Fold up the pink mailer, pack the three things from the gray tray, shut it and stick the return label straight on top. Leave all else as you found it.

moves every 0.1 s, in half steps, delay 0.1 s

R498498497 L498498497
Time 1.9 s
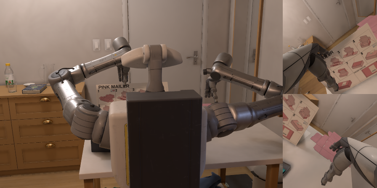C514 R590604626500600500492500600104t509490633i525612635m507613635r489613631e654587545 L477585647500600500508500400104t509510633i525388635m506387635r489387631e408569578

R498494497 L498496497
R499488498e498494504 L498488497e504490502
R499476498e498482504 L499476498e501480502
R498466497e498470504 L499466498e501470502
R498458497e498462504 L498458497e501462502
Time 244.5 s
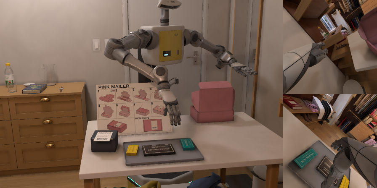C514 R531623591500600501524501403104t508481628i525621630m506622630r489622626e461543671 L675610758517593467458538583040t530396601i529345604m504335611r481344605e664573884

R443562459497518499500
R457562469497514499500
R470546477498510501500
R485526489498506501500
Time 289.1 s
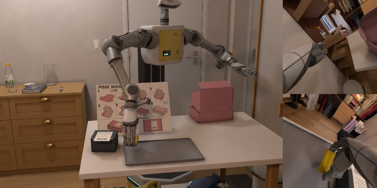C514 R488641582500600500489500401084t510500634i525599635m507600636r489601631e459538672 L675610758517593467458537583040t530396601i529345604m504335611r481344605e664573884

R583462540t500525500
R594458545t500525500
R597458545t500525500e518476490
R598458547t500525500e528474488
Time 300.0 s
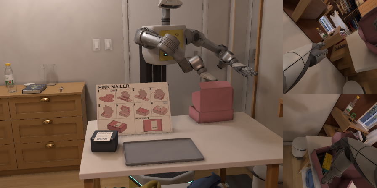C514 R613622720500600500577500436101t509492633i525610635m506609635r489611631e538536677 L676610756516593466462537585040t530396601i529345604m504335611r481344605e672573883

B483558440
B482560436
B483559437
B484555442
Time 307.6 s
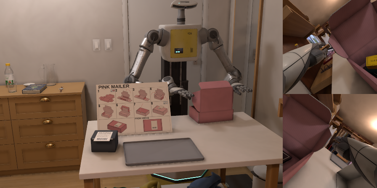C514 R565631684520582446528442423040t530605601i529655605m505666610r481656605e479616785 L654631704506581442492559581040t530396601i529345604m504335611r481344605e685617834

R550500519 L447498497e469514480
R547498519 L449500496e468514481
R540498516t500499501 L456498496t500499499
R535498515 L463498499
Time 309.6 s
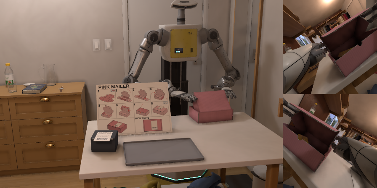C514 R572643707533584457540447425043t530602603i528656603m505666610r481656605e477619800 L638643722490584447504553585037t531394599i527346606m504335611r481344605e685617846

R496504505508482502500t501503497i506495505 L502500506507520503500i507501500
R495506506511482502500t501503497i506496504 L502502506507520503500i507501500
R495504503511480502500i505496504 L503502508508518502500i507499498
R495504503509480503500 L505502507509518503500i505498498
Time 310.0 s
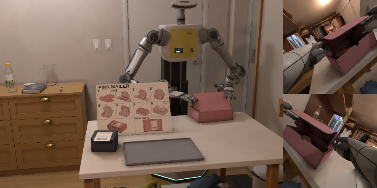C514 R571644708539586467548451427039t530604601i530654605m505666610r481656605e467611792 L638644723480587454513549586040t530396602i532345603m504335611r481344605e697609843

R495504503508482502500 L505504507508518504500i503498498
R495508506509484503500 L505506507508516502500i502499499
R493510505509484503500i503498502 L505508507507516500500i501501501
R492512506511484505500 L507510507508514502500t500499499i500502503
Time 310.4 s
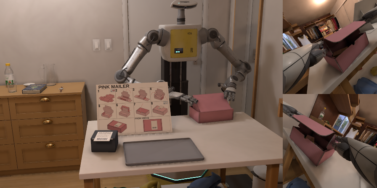C514 R570645709541588475555455430039t530605601i531654605m505666610r481656605e463606786 L639645725474588461521545587041t530396602i534343601m504335611r481344605e703603840

R493512505509484506500i501498502 L506510505508514502500
R492512503509484506500 L506508505510514500500i496503504
R493512505509484503500i500498503 L506508505510514500500i495502503
R491512504509486503500 L507508507508514502500i497501501
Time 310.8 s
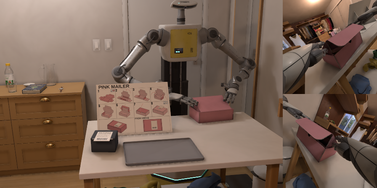C514 R569648710541590485564460434039t530605601i532655604m505666610r481656605e458598778 L640648726470590469529540587039t530395601i532345604m504335611r481344605e710596835

R492510506509486503500i499497504 L506510508508514502500i497500501
R493510505509486503500i499498502 L506510508508514502500
R492510503508486504500i499498502 L505510507508514502500i498501501
R492510503508486504500 L503508505508512502500i499500500
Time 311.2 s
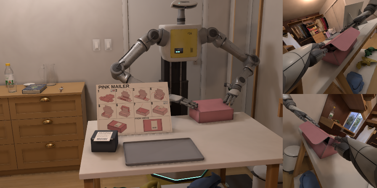C514 R567650711541591494570464438040t530605601i530655604m504666609r481656605e456590771 L641650727466591477537535586040t531395601i529345604m504334609r481344605e715588829

R495506503i499497503m501499502 L503506505507508500500t500501501m501501501
R498504504504496502500 L502504503i501500500m502501502
Rm502497504 Lm502502503
Ri499498502 Lt499504505
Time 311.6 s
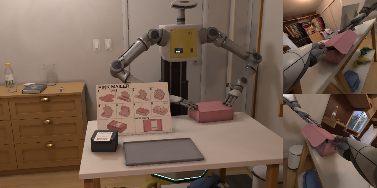C514 R566651711541591499573466441040t531605601i530654605m503668608r481656605e455585766 L641651728465592482541533585038t531393598i528345605m505332608r481344605e717583825

R501500502 L501500502m501503503
R490486500 L511486505t499505506
R473468496i499498502m503497503 L526470509
R456452492i499499501 L545454513500500500500
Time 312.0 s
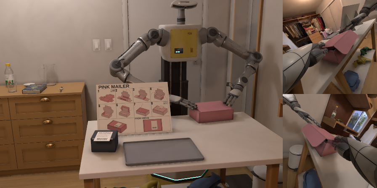C514 R565649710540591499573467441038t530605601i529653606m505665611r481656605e455584766 L643649728465592482541532585040t530396602i529345605m506335611r481344605e718582825

R440446487i499499501m500501499 L559448515t500499499m499500500
R432444486501502502500i500502498m499501498 L572446513500502500500m499499499
R432444486502506503500 L575450507502506496500t501498498
R478446493503516508500i501502498 L543464478505514489500
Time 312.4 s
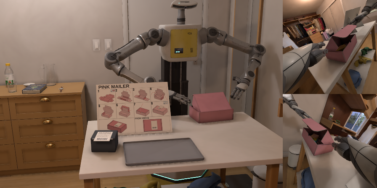C514 R552639708539592499573468440038t530605601i528653606m506665611r481656605e446570765 L656639731465592482542533585040t530396602i529345604m505335611r481344605e725569829

R536452502502528513500m499501500e510500483 L498480441506522481500
R576456508504534517500e538532464 L471492418507528478500
R587454511504536517500e559542448 L467496416507530475500
R592448517502534518500 L467498423509530474500
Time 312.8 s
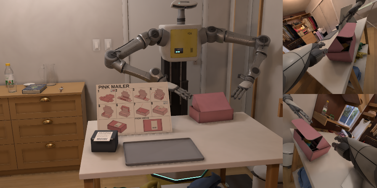C514 R559629707530595495562476426039t530605601i529655605m505666610r481656605e447568763 L656636719474596491558523578040t530396601i529345605m505334610r481344605e725551809

R597444521502534518500 L464498430509530474500
R598440523502532518500 L465498432507528475500
R599438527501532516500 L465502432507528475500
R596434534501528516500e648522415 L466508433506530474500e386458387
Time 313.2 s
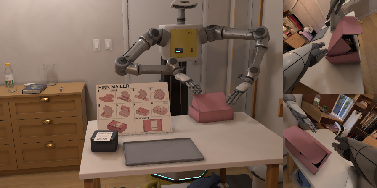C514 R578618711517598491545484412039t530605601i529655605m504666610r481656605e466577749 L650637704490600501576507565040t530396601i529345605m505334610r481344605e711533779

R593432540503526515500e655508423 L466510436506530474500
R586430548502522513500e657500436 L466512441507528475500
R581430554501518512500e653496451 L465512442507528475500e379512426
R566438550501514509500e630490467 L463516443507530475500e387538442
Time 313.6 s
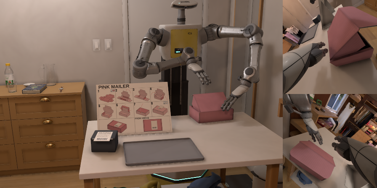C514 R595605719507599491529489405039t530605601i529655605m504666610r481656605e496581734 L644640691508599506588490547040t530396601i529345605m505334610r481344605e687527758

R547450540500510507500 L465520446507530475500e395560456
R527470525501506504500 L469518455505524479500e415566471
L475514466503518483500e432562481
L486506483502510489500e460548491
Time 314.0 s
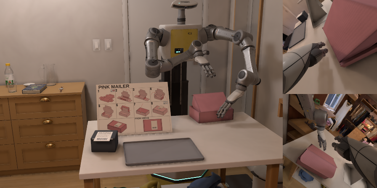C514 R604597725503600491523491403039t530605601i529655605m504666610r481656605e517579730 L638644679526596508592473527040t530396601i529345605m505334610r481344605e664538748

L492502496e478528496
R501498504 Le492516498
hold
hold
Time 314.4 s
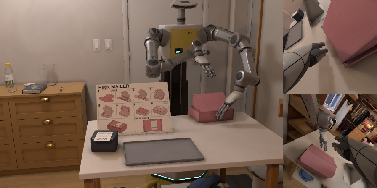C514 R604597726503600491523491403039t530605601i529655605m504666610r481656605e517579730 L638645678528596508592470525040t530396601i529345605m505334610r481344605e662540747

hold
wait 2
R498500501 L499496506
hold
hold
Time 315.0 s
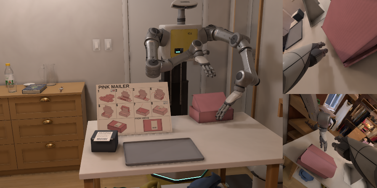C514 R604597725503600491523491403039t530605601i529655605m504666610r481656605e517579730 L638645678528596508592471525040t530396601i529345605m505334610r481344605e662540747

hold
Rt500499501i499499501
Rt496483515i499492509m501495504r501499501
Rt489449533i498482518m501480516r503490509
Rt483413533i497466525m502464520r505483515
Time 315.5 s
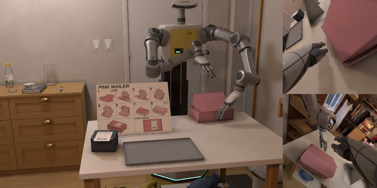C514 R604597725503600491523491403044t528596609i528650610m505662614r481655606e517579730 L638644678528596508592471525040t530396601i529345605m505334610r481344605e662540747

Rt483404517i497466521m501465517r506471520
Rm501469509r505469516
Rt495465495m500481504
Rr501487504
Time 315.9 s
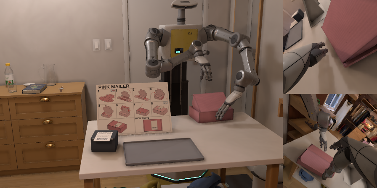C514 R604597725503600491523491403103t510497635i525613635m506619634r488621629e517579730 L638644678528596508592471525040t530396601i529345605m505334610r481344605e662540747

hold
R499502503t500503500i500498500m500497500r500495501 L498500508
R501508497498500501500t501507500i500494500m500494500r500493500 L496502519
R501514494t502510500i500492500m500491500r500491500 L495502528
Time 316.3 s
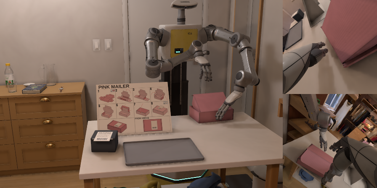C514 R604597725503600491523491403101t509493634i525609636m506611635r489612631e517579730 L637645679528596508592471525040t530396601i529345605m505334610r481344605e662539747

R503516493497500499500t502510500i500492499m500489500r500490500 L494502531e518498505
R501516494t502510500i500492499m500489500r500489500 L496500527
R503516493496500498500t502510500i500491500m500489500r500489500 L497500517
R502516492t502511500i500490500m500489500r500489500
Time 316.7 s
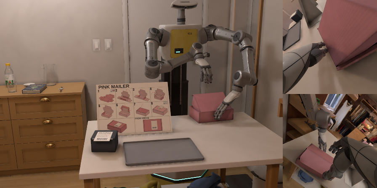C514 R604601723503599490523489403076t511505634i525598635m506598635r489598631e516580730 L637645684528596508592471525040t530396601i529345605m505334610r481344605e666536748

R500516493497500499500t501505500i500490500m500490500r500494500 Lt500501501
R500516493497500499500t501505500i500495500m500495500r500495500
R501516494497500499500t500499500i500499500m501500500r500496500
R503516493496500498500t500505500i500498500m500499500r500496500 Lt500499499
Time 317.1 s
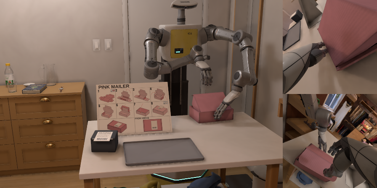C514 R604605721503599487523487404058t513514634i525588635m506587635r489589631e515581731 L636646684528596508592471525040t530396602i529345605m505334610r481344605e666536748

R503516493t500500501i500499500m500499500r500499500
R500518493497500499500t500502500m500499500r500499500
R500518493497500499500t500510499i500494499m500497499 Lt500501500
R501518494494500499500t500501500i500499500m500499500 Lt500501501
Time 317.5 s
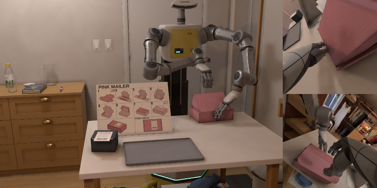C514 R605608719503599485523485404055t513515634i525587635m507587635r489587631e514583732 L636646684528596508592471525040t530396601i529345605m505334610r481344605e666536748

R502520496493500497500e492502503 Lt500500499
R501522502491500497500 Lt500499499
R497524507489500498500
R496526512486500497500 Lt500500501
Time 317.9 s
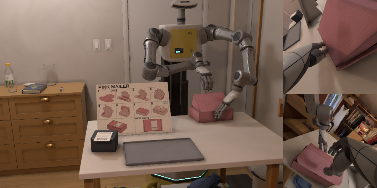C514 R605613718505598480523480405053t513516634i525586635m507586635r489586631e512584733 L636646684528596508592471525040t530396601i529345605m505334610r481344605e666536748

R496526515485500496500 Lt500499499
R497524514485500496500 Lt500499499
R496524512486500497500 Lt500501500
R498526508488500496500 Lt500500499
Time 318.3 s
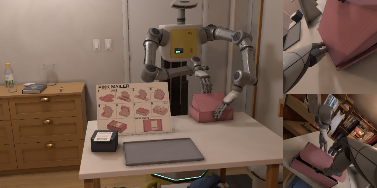C514 R605618720507595470522469407054t513516634i525586635m507586635r489586631e511588736 L636645684528596508592471525039t531395601i529345605m505334610r481344605e666536748

R502532499491500497500e493506505 Lt500501500
R504534488494500499500 Lt500499499
R503528476i500499500
R505524472t500501500i500499500
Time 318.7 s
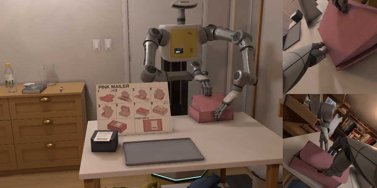C514 R606625718508593464521464409058t512512634i525586635m507587635r489586631e510590737 L636645684528596508592471526039t530395601i529345605m505334610r481344605e666536748

R506520469t501509499i500496500m500498500r500496500
R507518471t501509499r500495500 Lt500499499
R505514475497500499500t501509500m500498500
R503514483494500499500t500508500i500497500m500497500r500497500
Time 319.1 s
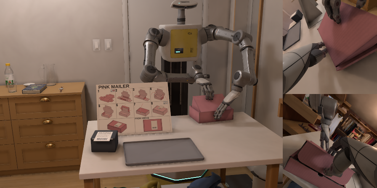C514 R607629713508593465521464409053t513515634i525584635m506585635r489582631e510590737 L636645684528596508592471526039t531395600i529345605m505334610r481344605e666536748

R501512494492500498500t500507500i500496500r500497500 Lt500499500
R499512503491498497500t500507499m500497500r500497500
R497512507491498497500t500506499e498504504
R497510507491500497500t500504500i500499500m500499500e499504503 Lt500501501
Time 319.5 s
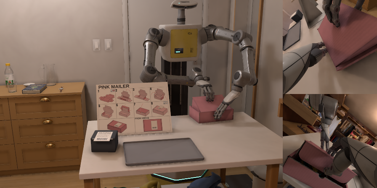C514 R607631711510591459521458412049t513517634i525582635m506583635r489580631e510591738 L636645684528596508592471526039t531395601i529345605m505334610r481344605e666536748

R499510506491500497500t499503500
R498510508491500497500t499502500r499500500
R498510508491500497500t499502500i500500499
R498508508492500498500t499502500
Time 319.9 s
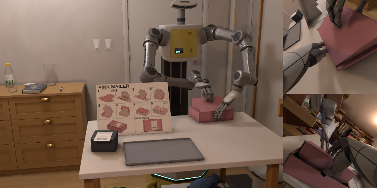C514 R607633712512588453520452415050t513517634i525583635m506583635r488580631e510592739 L636645684528596508592471526040t530396601i529345605m505334610r481344605e666536748

R500506507497500499500t499502500i499500500m500500499r501500500
R500500507503500501500t500502500i500500501
R500496510509500503500m500499500
R501492512514500503500
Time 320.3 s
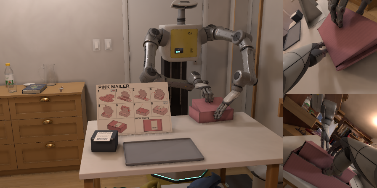C514 R607634713512587453520451415053t513515635i525584636m506584635r489581631e510594740 L636645684528596508592471526040t530396601i529345605m505334610r481344605e666536748

R502490513515500504500r499500500 Lt500499500
R502490513515500504500
R502488513517500503500e506490491
R502490513517500503500i500500499m500500499r500504500e505488489 Lt501497497
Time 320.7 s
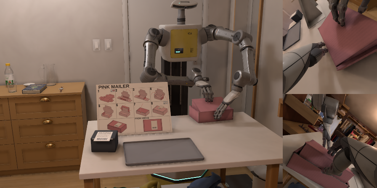C514 R607632716509593464521463410051t513518634i525584636m506585636r488581631e511593739 L636646684528596508592471525040t530396602i529345605m505334610r481344605e666536748

R501492512515500504500t500498500i500502500m500501500r501506500 Lt501496496
R500498510515500504500i500502500 Lt500500501
R500502507515500504500i500502500 Lt500502502
R499504506514500503500
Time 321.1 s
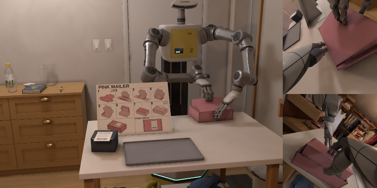C514 R607632718507596473522472407054t513516634i525586636m506588636r489586631e511592738 L636645684528596508592471525038t531394600i529345605m505334610r481344605e666536748

R499506506514500503500i500499500 Lt500499499
R498506504514500503500i500499500m500497499 Lt500500501
R499506503514500503500m500496499
R499504503511500502500 Lt500501501
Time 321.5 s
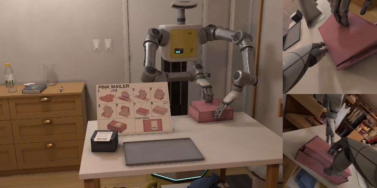C514 R607633719504599484523483404055t513516634i525586635m506588635r489586631e511591738 L636646684528596508592471525039t530395601i529345605m505334610r481344605e666536748

R499502503507500503500m500496500
Rm500496500
Rm500495500
hold
R499504506
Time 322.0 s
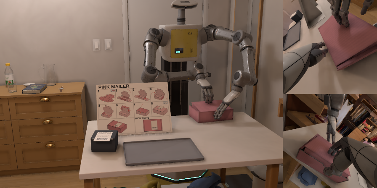C514 R607633719503599486523486404054t513516634i525586635m506586635r489586631e511591738 L636646684528596508592471525040t530396601i529345605m505334610r481344605e666536748

R501510509504500499500
R501514509506502501500
R501514509507502503500
R500512507507502503500e503498498
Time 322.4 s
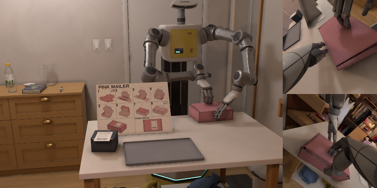C514 R607635720503599489522488403053t513516634i525586635m506585635r489586631e512592739 L636645684528596508592471525040t530396601i529345605m505334610r481344605e666536748

hold
R498502501502500499500
Rm500499500
hold
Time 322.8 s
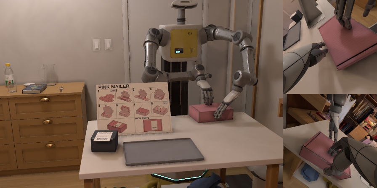C514 R607637721502600491522491403053t513516634i525586635m506584635r489586631e512592738 L636646684528596508592471525040t530396601i529345605m505334610r481344605e666536748

Rm500500501
R499504503
R499508503m500501500
R498508501
hold
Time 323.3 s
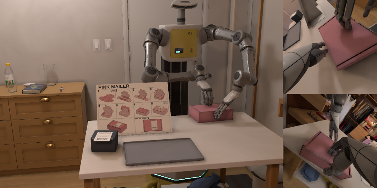C514 R607638721502600491522491403053t513516634i525586635m506585635r489586631e512593739 L636645684528596508592471525040t530396601i529345605m505334610r481344605e666536748

hold
R502504492m500501501 L508484483e497520502
R504506481 L518466466e501534502
R505504472m500503501 L531444460e509524506
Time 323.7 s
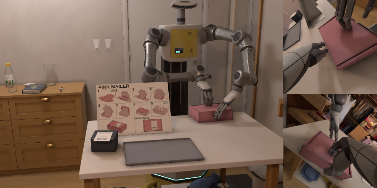C514 R607638720502600491522491403052t513516634i525584635m506584635r489586631e512592739 L637645683528596508592471525040t530396601i529345605m505334610r481344605e666537749

R504498471 L541430467500500500500e517506508
R503474483i500504501m500506502 L544414482e527474508
R496448498500498500500i500504501m500505501 L543404502498498501500e544446511
R481428501495492496500i500501500m500501500e498484489 L533400531496498508500e565424528
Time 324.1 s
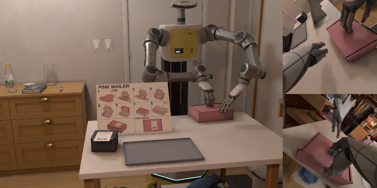C514 R608637715502600492522491403054t513516634i525585635m506586636r489586631e513590737 L644631676528596508592471525040t530396601i529345605m505334610r481344605e671536750

R462428494491484494500m500499499e442462482 L521406556496496515500
R445438480486476490500i500499500m500498500e408448486 L513412571495494521500
R434446468484472487500i500499500e384440497 L508414575494492523500
R426454466484470487500m500499500 L507420578494492523500
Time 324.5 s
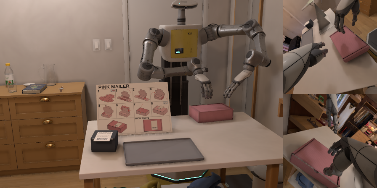C514 R602623713507599486531484406054t513516634i525586636m506587635r489586631e502583734 L649612685519598504594480529040t530396601i529345605m505334610r481344605e688518759

R423448466482468488500 L509420576495494525500
R417446467482468488500 L507420578495494525500
R415442468484470487500e372428544 L508420579495494525500
R412440471484472487500e379424554 L508420579494492523500
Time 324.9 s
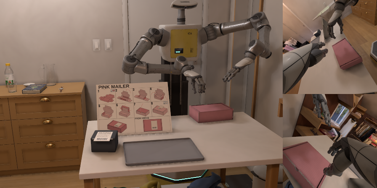C514 R587612705519595477549470418054t513516634i525586636m506586636r489586631e476572738 L650596700503600499594497534040t530396602i529345605m505334610r481344605e705508777

R410436472484472487500e389420561 L508424575494494523500
R410438475485474489500e403424567 L507436563495494521500
R411438476488476489500e415424568 L506454547497496517500
R412436478489478491500 L503476525
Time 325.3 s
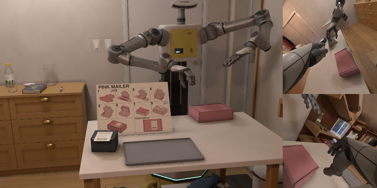C514 R568598699533590471562456435054t513516634i525586636m506586636r489586631e448551754 L651579715487599493591515538040t530396602i529345605m505334610r481344605e719504799

R410436479489480491500 L500494510
R410436482492482491500
R411434486492484491500
R411432491493486493500
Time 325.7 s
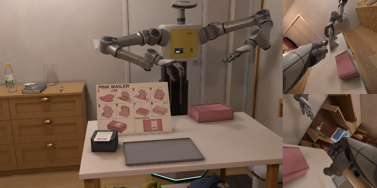C514 R553586695542586470567449446054t513516634i525585636m506586636r489586631e439541765 L651577717484599493591517538040t530396602i529345605m505334610r481344605e719504800

R415436493494488495500
R431444494495492496500
R449460496495494496500 L501498502
R472478498
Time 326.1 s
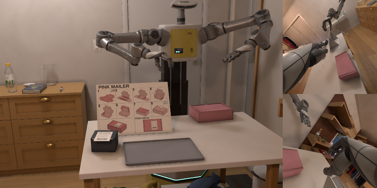C514 R536573693547583470569444455054t513516634i525585636m506586636r489586631e432533777 L651577717484599493591517538040t530396602i529345605m505334610r481344605e719504800

hold
hold
R499498503
hold
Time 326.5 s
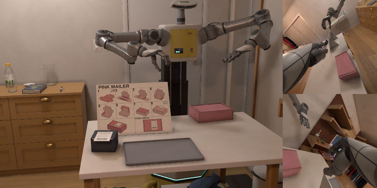C514 R533571692549582470569442457054t513516634i525585636m506586636r489586631e431532780 L651577717484599493591517538040t530396602i529345605m505334610r481344605e719504800

B500497501
B499492502
B499485503
B499479503
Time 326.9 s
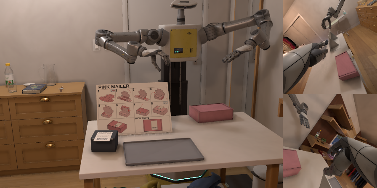C514 R531570692549582470570443457054t513516634i525585636m506586636r489586631e428532779 L650577717484598493591517539040t530396602i529345605m505334610r481344605e717504800

L494498502500500500500 B499472505
R494500502 B498467506
B498461507
B497456508
